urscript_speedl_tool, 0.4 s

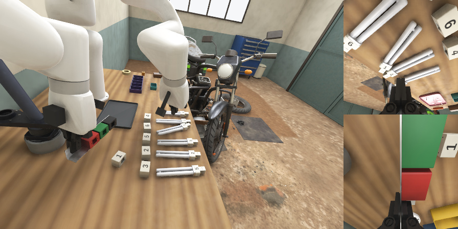R -210 333 293, -5 98 -17, 95 0 -30, 1. L 63 324 517, 17 93 32, -89 0 46, 0. Camera 442, 9 56 82, 99 -16 0

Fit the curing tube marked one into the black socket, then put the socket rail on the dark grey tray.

speedl(in_tool([0.000, 0.000, 0.000, 0.00, 0.00, 0.00]), a=5) # right
rq_move(255) # right
speedl(in_tool([-0.005, -0.034, 0.079, 0.32, -0.04, 0.82]), a=5) # left
rq_move(143) # left
